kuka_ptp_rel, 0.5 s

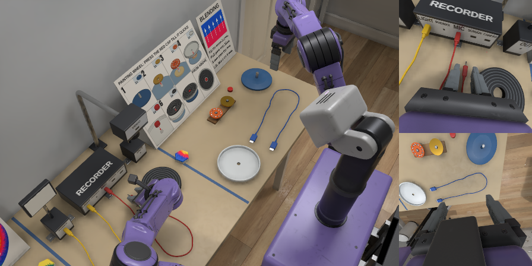R joints 148 6 -52 88 46 -82 -34, 420 -565 250, 0 0 -100, 0 -100 0, 94. L joints 105 20 51 100 27 63 89, 609 69 41, 71 0 -71, 0 -100 0, 28. Torso joints 724. Base. Camera 61 468 1172, 36 -51 -78, -84 -55 -2

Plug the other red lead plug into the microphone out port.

R: PTP_REL {A1 -0.05, A2 0.04, A3 0.02, A4 -0.07, A5 0.00, A6 -0.02, A7 0.03}
L: PTP_REL {A1 -1.50, A2 -0.55, A3 -0.21, A4 -1.48, A5 -0.83, A6 -0.58, A7 0.57}
